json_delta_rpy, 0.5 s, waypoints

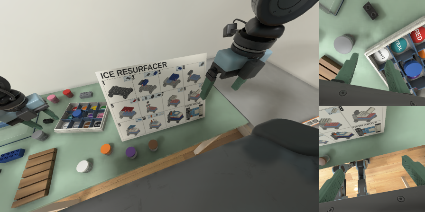R 366 -279 244, 0 0 -100, 0 -100 0, 110. L 563 354 77, 1 1 -100, 48 -88 -1, 51. Base. Camera 204 -24 477, 57 -20 -80, -33 -95 0

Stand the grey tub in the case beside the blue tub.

{"right": {"position": {"x": 0.0, "y": -0.2, "z": 0.0}, "rotation": {"roll": 0.0, "pitch": 0.3, "yaw": 0.0}}, "left": {"position": {"x": -24.9, "y": 58.9, "z": -5.3}, "rotation": {"roll": 0.0, "pitch": 0.3, "yaw": 0.1}, "grip": 0.55}, "base": {"forward": -0.1, "left": 0.1, "turn_left": 0.0}}
